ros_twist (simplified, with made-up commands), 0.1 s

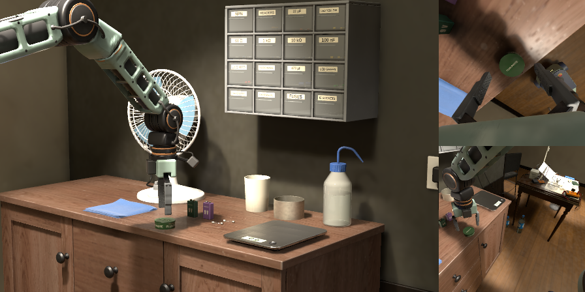R 717 29 56, 1 0 -100, -56 -83 0, 80. Camera -586 -1299 465, 75 65 -13, 66 -75 0

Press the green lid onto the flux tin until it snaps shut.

twist: {linear: {x: -0.001, y: 0.000, z: 0.102}, angular: {x: 0.00, y: 0.00, z: 0.00}}
gripper: {position: 0.080}
